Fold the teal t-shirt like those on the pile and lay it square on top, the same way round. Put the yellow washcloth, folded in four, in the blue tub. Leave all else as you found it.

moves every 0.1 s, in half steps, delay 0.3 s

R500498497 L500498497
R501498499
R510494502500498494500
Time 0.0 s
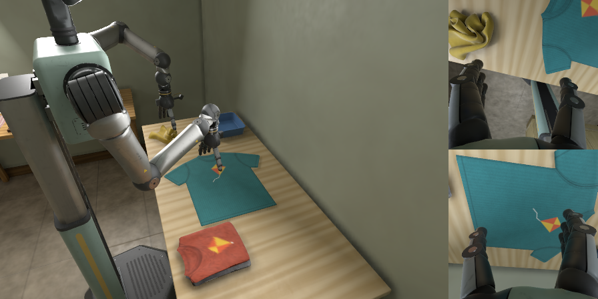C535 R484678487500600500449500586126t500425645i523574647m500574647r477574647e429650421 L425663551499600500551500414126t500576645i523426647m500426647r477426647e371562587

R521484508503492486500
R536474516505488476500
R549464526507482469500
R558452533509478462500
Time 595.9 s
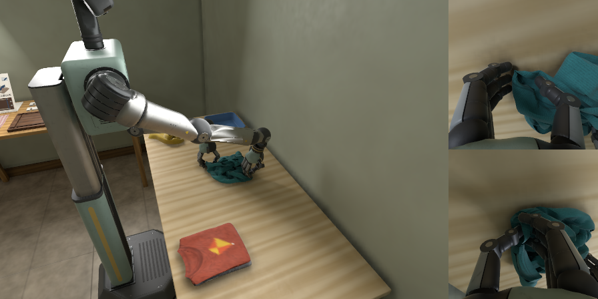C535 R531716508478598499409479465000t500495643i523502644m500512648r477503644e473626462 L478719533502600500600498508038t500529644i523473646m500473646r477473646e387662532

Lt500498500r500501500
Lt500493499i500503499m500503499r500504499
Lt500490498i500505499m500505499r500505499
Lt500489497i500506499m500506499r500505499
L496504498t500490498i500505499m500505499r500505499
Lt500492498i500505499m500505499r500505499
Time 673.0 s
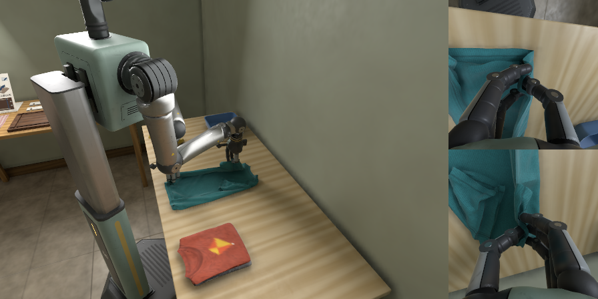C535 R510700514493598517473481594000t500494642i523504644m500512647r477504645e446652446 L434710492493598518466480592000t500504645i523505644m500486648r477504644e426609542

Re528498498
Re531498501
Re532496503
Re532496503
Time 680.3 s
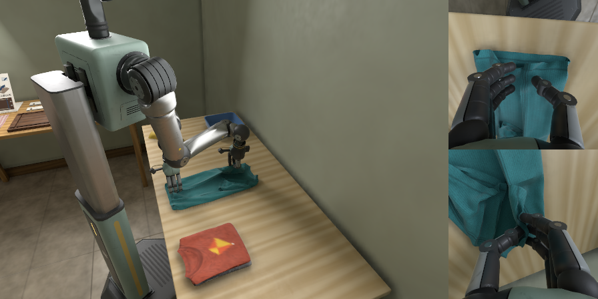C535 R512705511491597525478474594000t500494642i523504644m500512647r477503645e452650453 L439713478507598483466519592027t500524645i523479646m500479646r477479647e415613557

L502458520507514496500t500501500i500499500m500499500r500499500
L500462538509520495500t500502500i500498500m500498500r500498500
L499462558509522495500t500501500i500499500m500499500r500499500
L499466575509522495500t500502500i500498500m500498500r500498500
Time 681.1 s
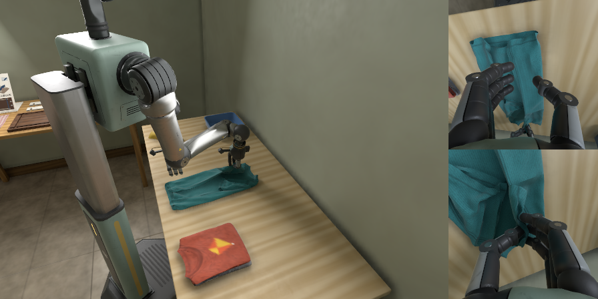C535 R512705511491597525478474594000t500494642i523504644m500512647r477503645e452650453 L440696495512599490487511599033t500526645i523475647m500476646r477475647e416597569

L505482564509526498500t500501500i500499500m500499500r500499500e476454536
L508484561509526498500t500502500i500498500m500498500r500498500e478460529
L510486558509526498500t500501500i500499500m500499500r500499500e476466527
L512486560509526498500t500502500i500498500m500498500r500498500e476466525
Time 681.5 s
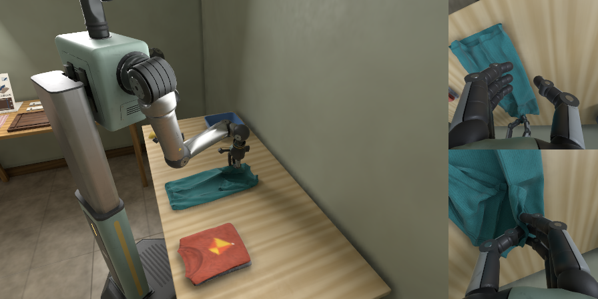C535 R512705511491597525478474594000t500494642i523504644m500512647r477503645e452649453 L441691511513599494506505600036t500528645i523474647m500474647r477474647e410587578

L512486560509526498500t500501500i500499500m500499500r500499500e478462523
L513488559509526498500t500502500i500498500m500498500r500498500
L513488559509526498500t500501500i500499500m500499500r500499500
L513490556509526498500t500502500i500498500m500498500r500498500
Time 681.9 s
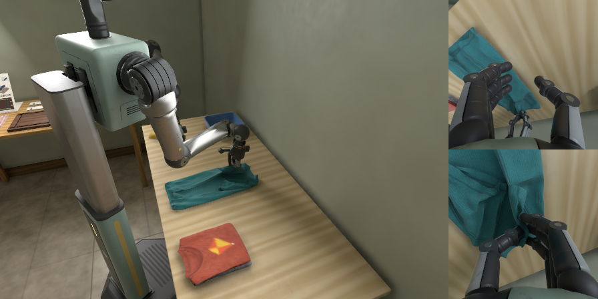C535 R512705511491597524478474594000t500494642i523504644m500512647r477503645e452650453 L444688524514599497525499597039t500529645i523472647m500472647r477472647e405579583

L515492554509526498500t500501500i500499500m500499500r500500499
L518494554509526498500t500502500i500498500m500499500r500498500
L519496553509526498500i500499500m500499500r500499500
L515496540507520499500
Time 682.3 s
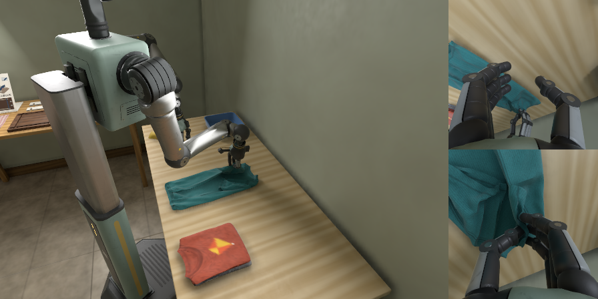C535 R512705511491597525478474594000t500494642i523504644m500512647r477503645e452650453 L448686537516599500544493590042t500531645i523471647m500470647r477471647e400574587

hold
hold
hold
hold
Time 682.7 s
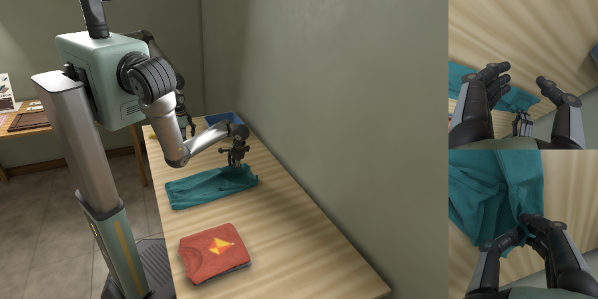C535 R512705511491597524478474594000t500494642i523504644m500512647r477503645e452650453 L451686545517599502556489582044t500532645i523470647m500470647r477470647e398571588

hold
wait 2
R500508497497496503500
R504516496496492504500
R506520495493490504500
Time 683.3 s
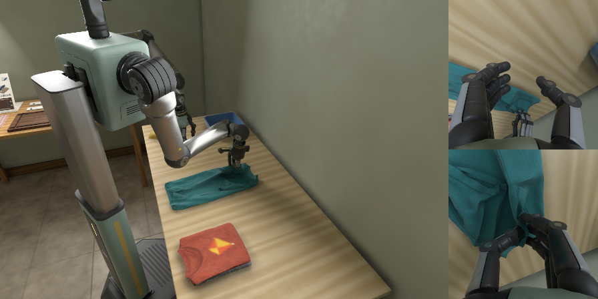C535 R512705511491597524478474594000t500494642i523504644m500512647r477503645e452650453 L451686545517599502556489582044t500532645i523470647m500470647r477470647e398571588

R504520496493490504500
R504518496496490504500
R504518496497492503500
R503518497499492501500
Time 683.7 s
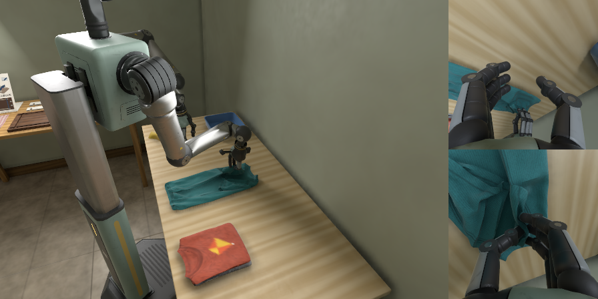C535 R513709510487597520473477594000t500494642i523504644m500512647r477503645e455649455 L451686545517599502556489582044t500532645i523470647m500470647r477470647e398571588

R501516499499492501500
R500510497
hold
hold
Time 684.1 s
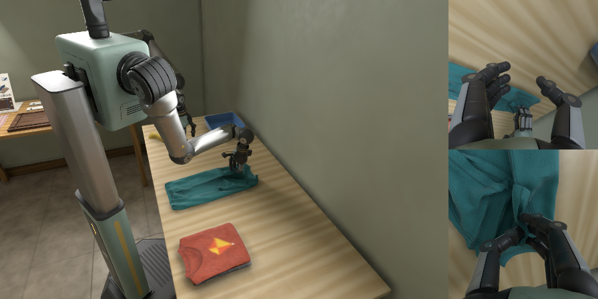C535 R514713510483597517467478592000t500494642i523504644m500512647r477503644e455648459 L451686545517599502556489582044t500532645i523470647m500470647r477470647e398571588

R499498499
R499498499499500499500t500506498
R500498494494500497500t500503499i500502501m500494498r500502500
R502498490490500495500t500497502i500505502m500497499r500505502
R503496489489500494500t500489502i500511502m500503499r500511502
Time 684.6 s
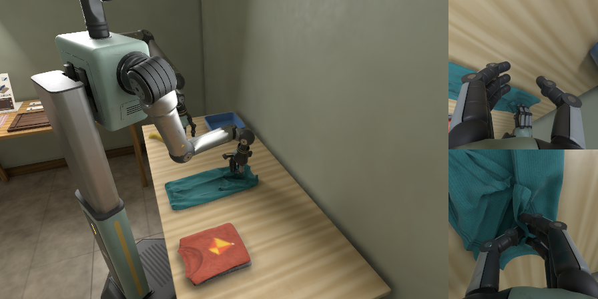C535 R514714510483597516466479592000t500494642i523504644m500512647r477503644e455648459 L451686545517599502556489582044t500532645i523470647m500470647r477470647e398571588

R503496489489500494500t500492503i500506502m500499500r500506502
R502496487489500494500t500491502i500506501m500503500r500507501
R500498489490500495500t500492501i500507500m500506500r500507500
R499498493494500497500t500490500i500510500m500509500r500510500
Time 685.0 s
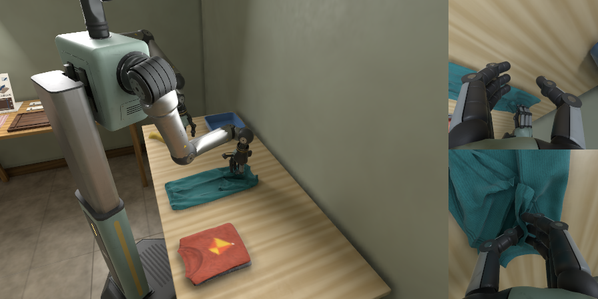C535 R515714508487599509466487593005t500489644i523511646m500512646r477510646e459648454 L451686545517599502556489582044t500532645i523470647m500470647r477470647e398571588

Rt500492500m500508500r500508500
hold
hold
hold
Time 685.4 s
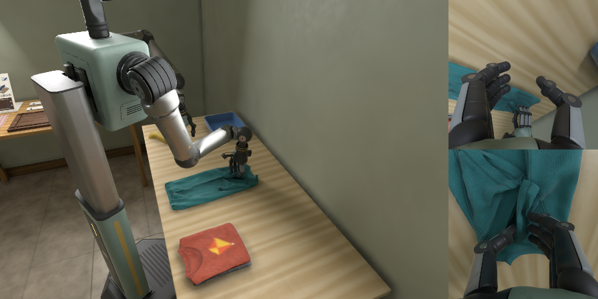C535 R515714506490599503465493594021t500480645i523519646m500519647r477519647e462649452 L451686545517599502556489582044t500532645i523470647m500470647r477470647e398571588

R503498492493500495500e510500490
R506498483488502492500e522500477
R507500478485502492500i500499500e528500474
R507500478483500491500t500501500i500499500e531496477
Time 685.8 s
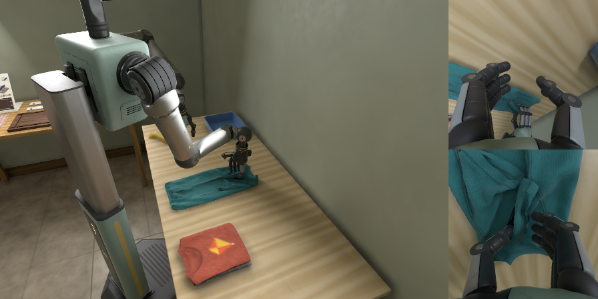C535 R515714506490599503465494594028t500476645i523522647m500522647r477522647e462649451 L451686545517599502556489582044t500532645i523470647m500470647r477470647e398571588

R507498478483500491500m500499500r500499500
R508498476486500491500 L499500499
R508500473489500491500
R510498469490500493500
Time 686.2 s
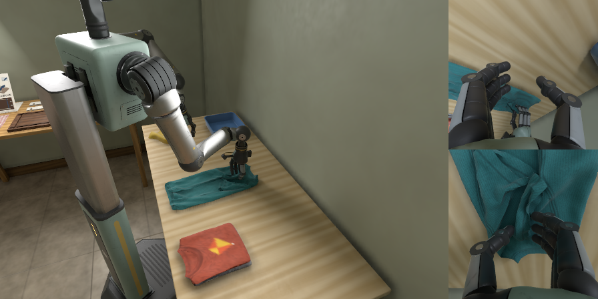C535 R517714502497599490466508594028t500476645i523522647m500522647r477522647e469648444 L451686545517599502556489582044t500532645i523470647m500470647r477470647e398571588

R510496466493500493500
R508496468493498493500e510500469
R507496475493498493500
R503492483495498494500t500499500i500501500m500501500r500501500
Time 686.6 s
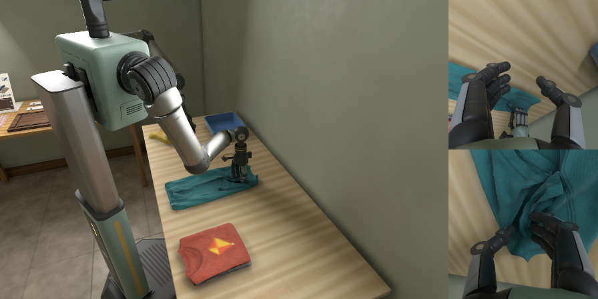C535 R520714496503598482467518593027t500477645i523521647m500521647r477521647e474648439 L451686545517599502556489582044t500532645i523470647m500470647r477470647e399571588

R500476492500490497500
R500456497504480499500r500502500
R500440500508476500500t500498500i500502500m500502500r500502500
R499436501510476502500
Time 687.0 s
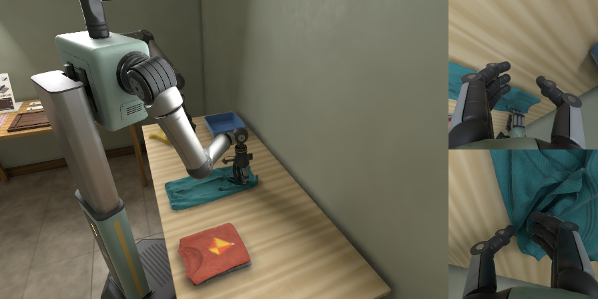C535 R521713491508597478466523591027t500477645i523522647m500522647r477521647e477647432 L451686545517599502556489582044t500532645i523470647m500470647r477470647e399571588

R498446504507472502500t500498500i500502500m500502500r500502500e519490480
R498460507504470502500r500501500
R498468513504468502500t500498500i500502500m500502500r500502500
R495470518503468503500i500501500m500501500r500501500
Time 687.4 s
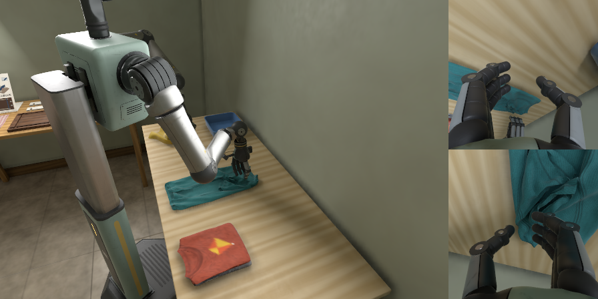C535 R522701491511598486450518585031t500475645i523523647m500523647r477523647e481645425 L451686545517599502556489582044t500532645i523470647m500470647r477470647e399571588

R492472524503468503500t500498500i500502500m500502500r500502500
R492474527504468502500i500501500m500501500r500501500
R492478529506468503500t500498500i500502500m500502500r500502500
R490482534506468503500i500501500m500501500r500501500
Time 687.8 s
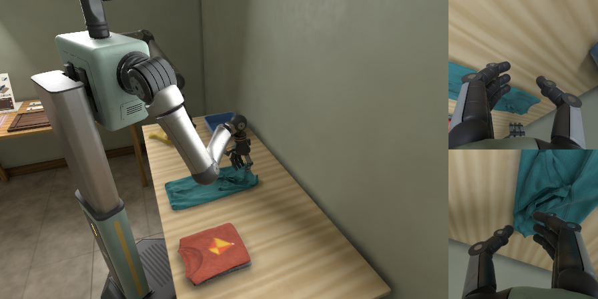C535 R521694495512599491431515571034t500473645i523525647m500525647r477525647e481645424 L451686545517599502556489582044t500532645i523470647m500470647r477470647e399571588

R489488538504468502500t500498500i500502500m500502500r500502500
R490492536504470502500
R493496522503482500500
R497498506500494500500
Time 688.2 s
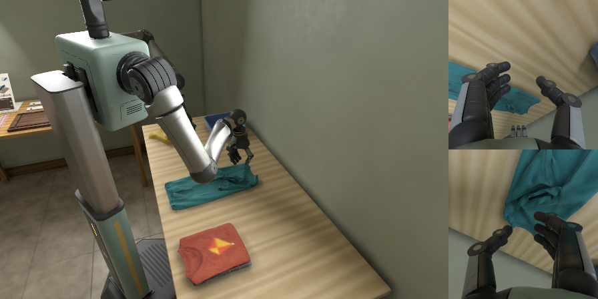C535 R520690502511599498415511552037t500472645i523527647m500527647r477527647e478646429 L451686545517599502556489582044t500532645i523470647m500470647r477470647e399571588

R499498499e508498506
hold
hold
B500500499
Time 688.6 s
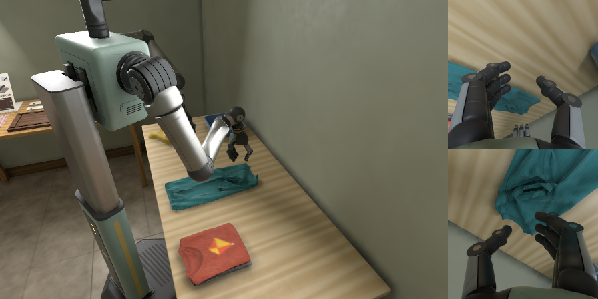C535 R519689506511599500410510542040t500471645i523528647m500528647r477528647e477647431 L451686545517599502556489582044t500532645i523470647m500470647r477470647e399571588

R497498500 B500500492
B501500478
B502501463
B503501451
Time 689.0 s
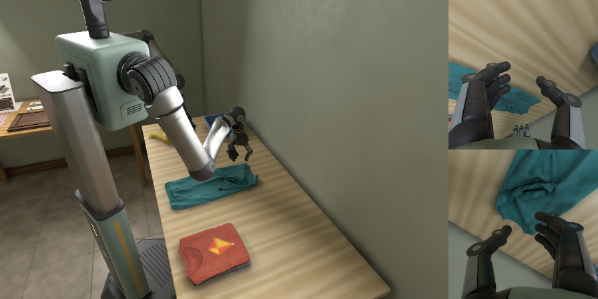C535 R519689506511599500410510543040t500471645i523528647m500528647r477528647e477647430 L451686545517599502556489582044t500532645i523470647m500470647r477470647e400571588

B503501440
B504501433
B504501428
B504500429
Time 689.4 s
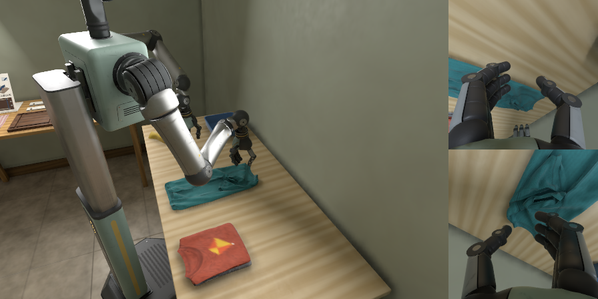C535 R524689491511599499416510553040t500470645i523528647m500528647r477528647e473647419 L461686538517599500565489575044t500532645i523470647m500470647r477470647e418571587

B503500433
B503501440
B502501451
B502501464
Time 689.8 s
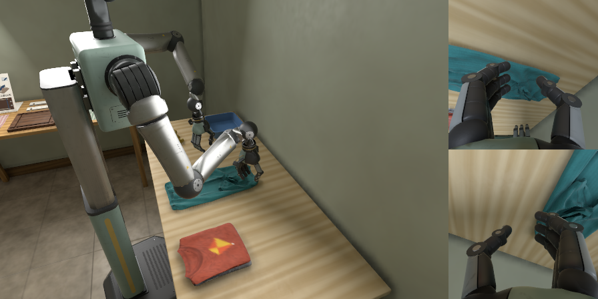C535 R529689463510599497429510570040t500470645i523528647m500528647r477528647e464647404 L478686522516599497580489559044t500532645i523470647m500470647r477470647e446571579

B501500479
hold
hold
hold
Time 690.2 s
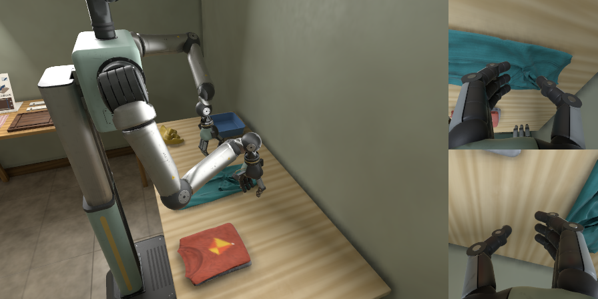C535 R529689445510599495439509579040t500470645i523528647m500528647r477528647e458647397 L486686511516599495587489548044t500532645i523470647m500470647r477470647e459571573

hold
hold
hold
L499498499
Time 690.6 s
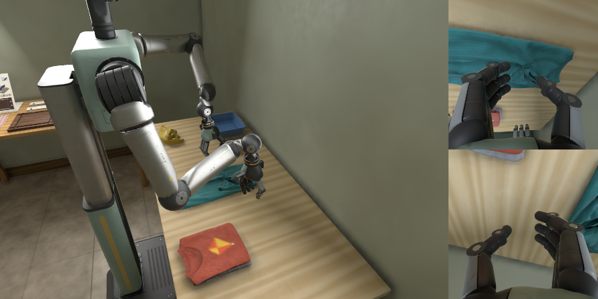C535 R529689445510599495439510579040t500470645i523528647m500528647r477528647e458647397 L486686511516599495587489548044t500532645i523470647m500470647r477470647e459571573

L500498492499502499500
L502496482496504498500e499512499
L505494470494506497500e497522500
L509494462493506495500e499524499
L512492454492508494500e499530496
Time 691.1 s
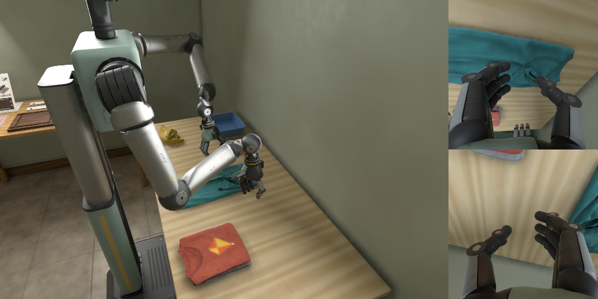C535 R529689445510599495439510579040t500470645i523528647m500528647r477528647e458647397 L487686509516598493588489547044t500532645i523470647m500470647r477470647e459572573

L515488445490510493500e497536497
L519482441488510492500e494540497
L524478437486510491500e492546497
L526476437486510488500e489550497
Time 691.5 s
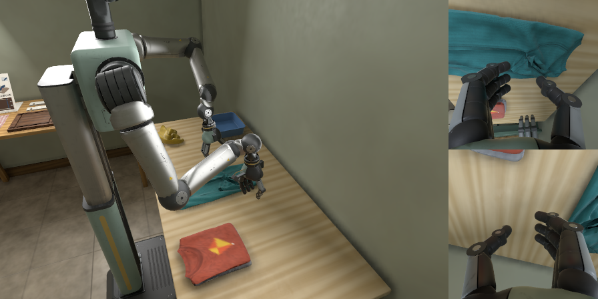C535 R529689445510599495439510579040t500470645i523528647m500528647r477528647e458647397 L490684499520597486590488542044t500532645i523470647m500470647r477470647e459578572

L528472436486510488500e486556497
L532466440485510487500e482560495
L536464448485508487500e479562495
L540462458485506487500e473566495
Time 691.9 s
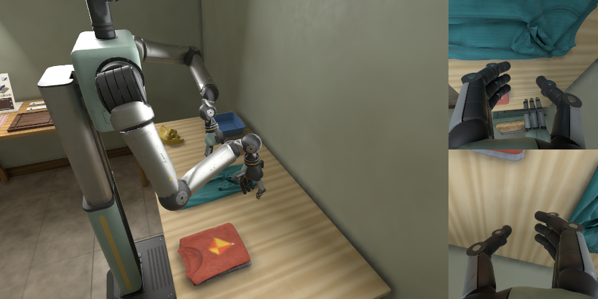C535 R529689445510599495439510579040t500470645i523528647m500528647r477528647e458647397 L496679485525593475592485536044t500532645i523470647m500470647r477470647e457589571

L544462468486504485500e469568493
L546464485488500484500e466566493
L545468499489498485500e461568493
L547474516491494487500e455570490
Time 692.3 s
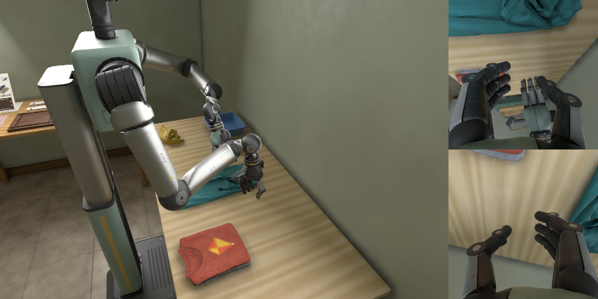C535 R529689445510599495439510579040t500470645i523528647m500528647r477528647e458647397 L505671475532587463592480533044t500532645i523470647m500470647r477470647e452603569

L555480530496492484500e454568483
L570488547508488479500e459570467
L581496553522484477500e472566447
L574504551533480480500e487556430
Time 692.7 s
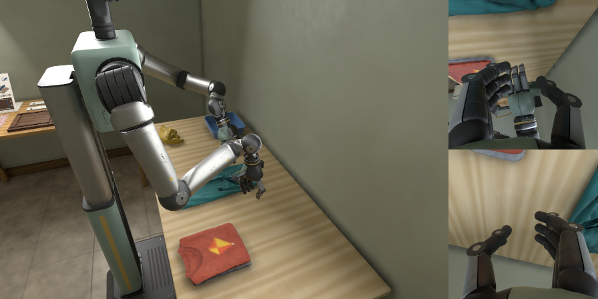C535 R529689445510599495439510579040t500470645i523528647m500528647r477528647e458647397 L517665477542581459589473537044t500532645i523470647m500470647r477470647e443617567

L560508548539480489500e496546425
L546510553541480497500e496540422
L534508561539482504500e494536423
L524506567529484511500e493528433
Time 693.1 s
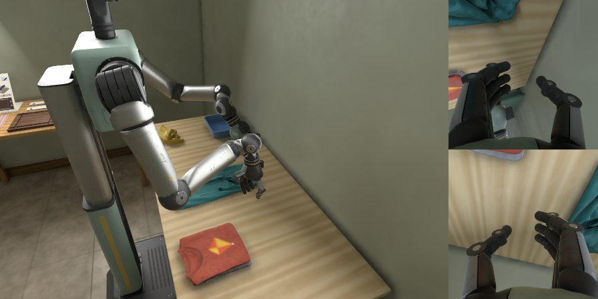C535 R529689445510599495439510579040t500470645i523528647m500528647r477528647e458647397 L534666489556581482579454540044t500532645i523470647m500470647r477470647e439629553

L519506570518486513500e493520449
L511508571511488515500e492514461
L504514570505490517500e493512469
L495522565501492518500e493508471
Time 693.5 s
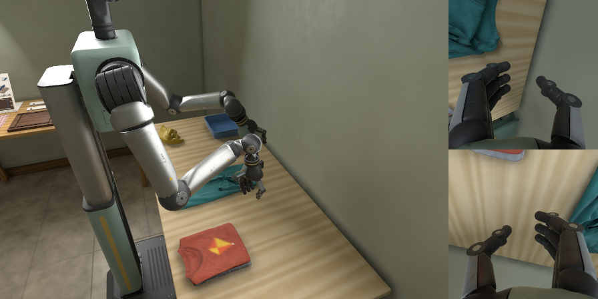C535 R529689445510599495439510579040t500470645i523528647m500528647r477528647e458647397 L540669504551586506579451538044t500532645i523470647m500470647r477470647e437636538

L484530559498494521500e493508474
L475534553496496523500e491508476
L469538545495498521500e491508478
L463540537492500521500e492506480
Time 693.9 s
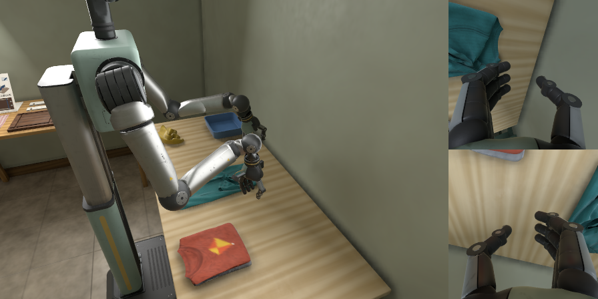C535 R529689445510599495439510579040t500470645i523528647m500528647r477528647e458647397 L539674519536593509583463542044t500532645i523470647m500470647r477470647e434639531

L461540531492500521500e494506481
L461536523491500519500e495504483
L463534516491500517500
L467528511491500514500
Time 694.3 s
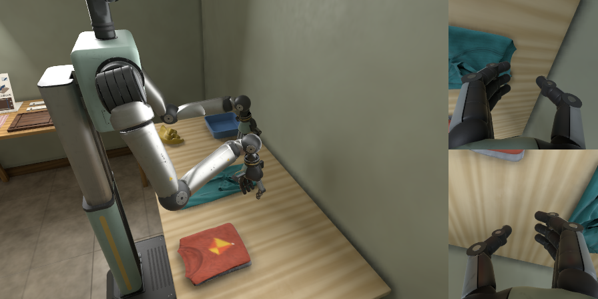C535 R529689445510599495439510579040t500470645i523528647m500528647r477528647e458647397 L532684527521598504587480544044t500532645i523470647m500470647r477470647e432641526

L473522509493502510500
L477516505494502508500
L483510502497500506500
L490504501497500503500
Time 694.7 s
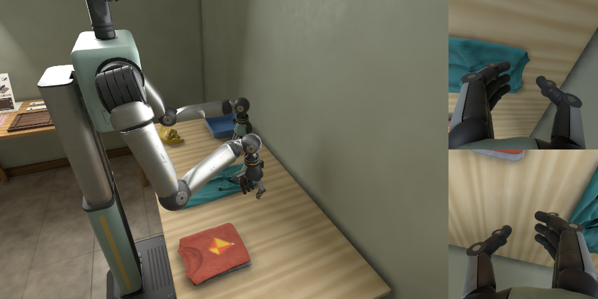C535 R529689445510599495439510579040t500470645i523528647m500528647r477528647e458647397 L525690530510599497589492544044t500532645i523470647m500470647r477470647e431642523

L496500501
L499498501500500500500
L499498501
hold
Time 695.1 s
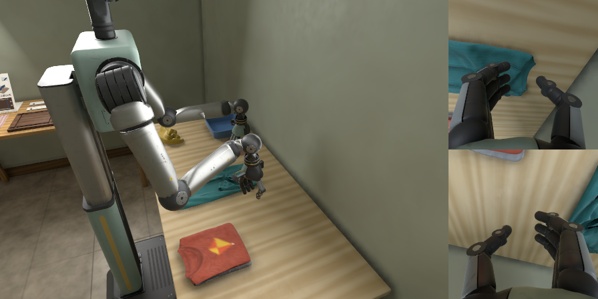C535 R529689445510599495439510579040t500470645i523528647m500528647r477528647e458647397 L523692530507600495590496544044t500532645i523470647m500470647r477470647e430642521

hold
hold
hold
L497498503
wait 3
R500498524503488500500 L499500499
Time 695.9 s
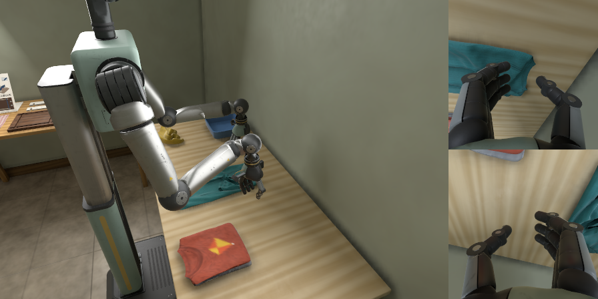C535 R529689445510599495439510579040t500470645i523528647m500528647r477528647e458647397 L523692531507600495589496544044t500532645i523470647m500470647r477470647e431642522

R505498547503476500500 L500504500
R508500558503470500500 L500506500500498500500
R506500557504470502500 L500506500
R506500554504472502500 L500504500499498501500
R507500551504472499500t500499500i500501500m500501500r500501500 L499504499
